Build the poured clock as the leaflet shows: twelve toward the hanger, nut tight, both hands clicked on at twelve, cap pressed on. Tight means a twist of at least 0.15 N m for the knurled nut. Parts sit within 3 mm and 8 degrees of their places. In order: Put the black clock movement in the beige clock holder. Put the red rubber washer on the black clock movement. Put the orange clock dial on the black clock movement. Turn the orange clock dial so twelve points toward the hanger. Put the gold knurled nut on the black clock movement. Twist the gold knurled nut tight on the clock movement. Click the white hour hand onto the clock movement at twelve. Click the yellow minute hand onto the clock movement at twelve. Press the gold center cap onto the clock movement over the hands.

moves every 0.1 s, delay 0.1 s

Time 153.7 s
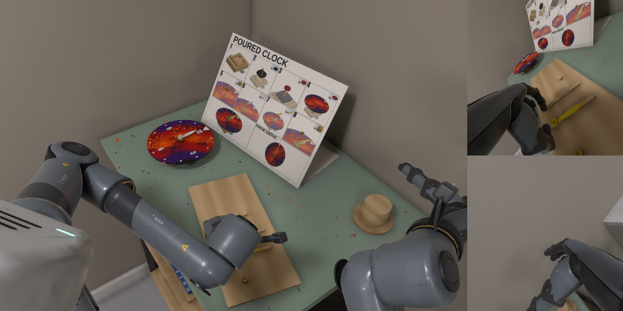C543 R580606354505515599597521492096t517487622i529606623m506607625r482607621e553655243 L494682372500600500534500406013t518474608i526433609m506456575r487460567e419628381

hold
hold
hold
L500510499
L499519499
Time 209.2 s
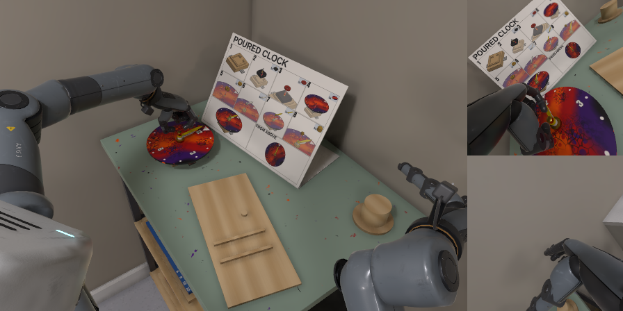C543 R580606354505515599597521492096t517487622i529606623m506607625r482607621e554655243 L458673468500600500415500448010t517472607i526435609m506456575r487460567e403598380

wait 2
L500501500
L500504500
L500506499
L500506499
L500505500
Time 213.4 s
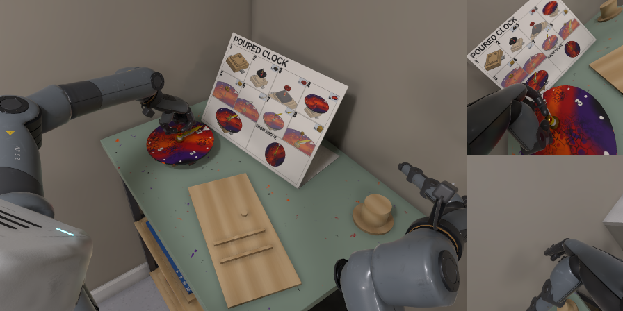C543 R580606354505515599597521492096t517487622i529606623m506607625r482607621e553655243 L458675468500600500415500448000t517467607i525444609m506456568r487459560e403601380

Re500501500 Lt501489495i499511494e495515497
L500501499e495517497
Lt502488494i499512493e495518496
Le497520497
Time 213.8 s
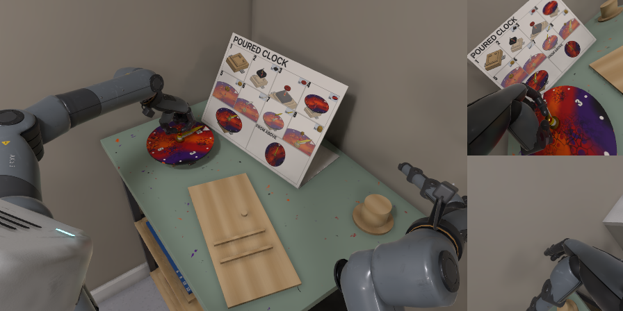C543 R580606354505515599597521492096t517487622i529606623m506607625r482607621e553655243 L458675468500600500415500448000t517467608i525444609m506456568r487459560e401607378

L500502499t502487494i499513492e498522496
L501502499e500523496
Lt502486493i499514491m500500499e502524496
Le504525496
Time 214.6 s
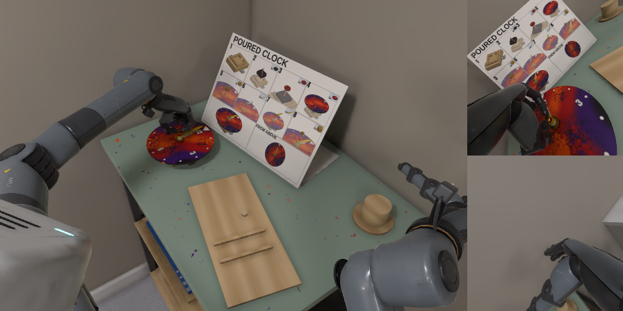C543 R580606354505515599597521492096t517487622i529606623m506607625r482607621e553655243 L458675468500600500415500447000t517467608i525444609m506456568r487459560e402625376

L501496498t500503500i500497500
L500479498501500500500t500504500i500497500
L498467494505499498500t500508500i501491500m500500502r500500502
L496467484510497496500t500512500i501487500m500500504r500501504
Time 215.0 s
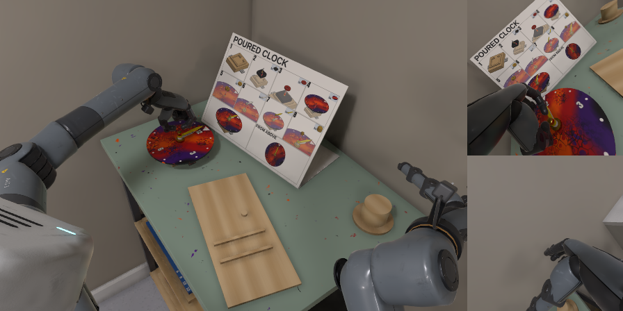C543 R580606354505516599597521492096t517487622i529606623m506607625r482607621e553655243 L458670468500600502415501447005t517470608i525441609m506456568r487459560e400624375

L494473475515496495500t500514502i501483500m500500505r500501505
L495477472517496494500t500516508i501483506m500500504r500501504e455499466
L496480472517497494500i501487508m500500503e463509464
L496481473517496494500r500500502e471519463
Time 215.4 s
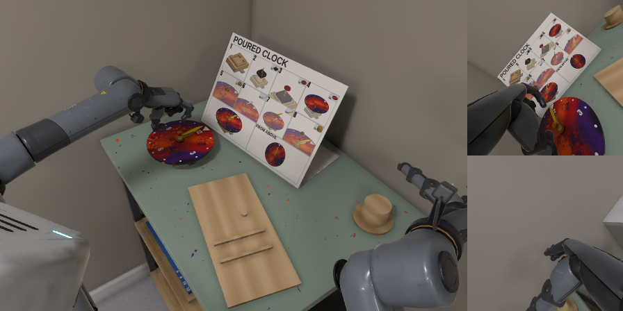C543 R579605354505515599597521492096t517487622i529606623m506607625r482607621e553655243 L456658458506597524419519445032t517487613i527420613m506456573r487460565e383621364

L496481473517496494500
L495482472517496494500
L495484472517496494500
L496485473517496494500
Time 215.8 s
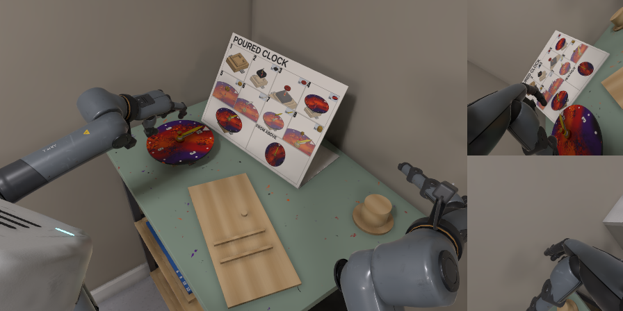C543 R580606354505515599597521492096t517487622i529606623m506607625r482607621e553655243 L454650447511587548424539447039t517491616i527416617m506456575r487460567e373630347

L497486474516496495500
L497487476515496495500
L497488479514497495500e507528465
L497490482512497496500e508522470
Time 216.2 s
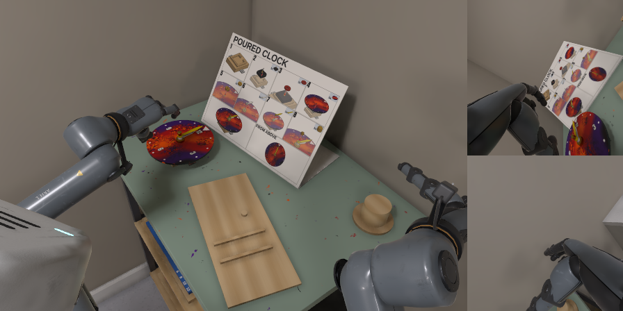C543 R580606354505515599597521492096t517487622i529606623m506607625r482607621e553655243 L452644438513574566430554453039t517491616i527416617m506456575r487460567e373646330

L498493488509498498500e509516479
L500497495504499499500
L501500499
hold
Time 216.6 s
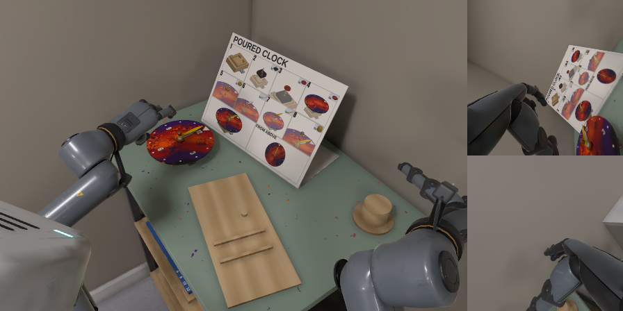C543 R579605354505515599597521492096t517487622i529606623m506607625r482607621e553655243 L451640433513564575433562459039t517491616i527416617m506456575r487460567e376653321

hold
hold
hold
hold
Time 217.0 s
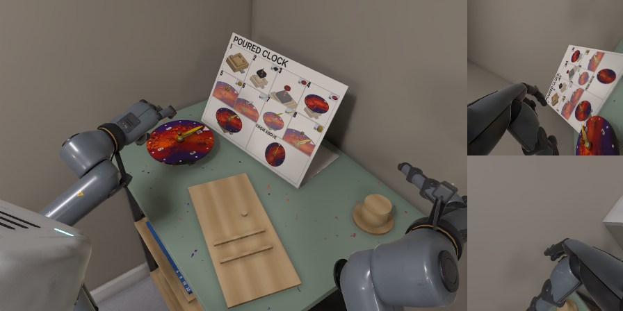C543 R580606354505515599597521492096t517487622i529606623m506607625r482607621e553655243 L451640433513564575433562459039t517491616i527416617m506456575r487460567e376653321

hold
hold
hold
hold
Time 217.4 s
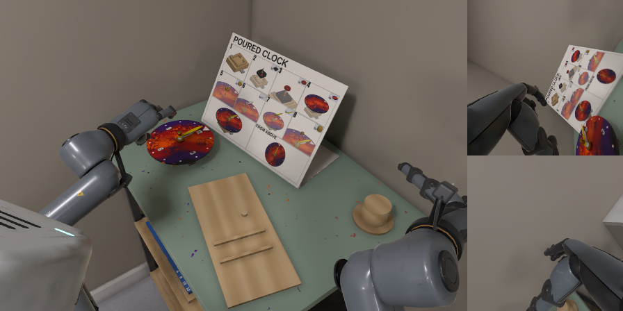C543 R580606354505515599597521492096t517487622i529606623m506607625r482607621e553655243 L452640433513564575433562459039t517491616i527416617m506456575r487460567e376653321

done
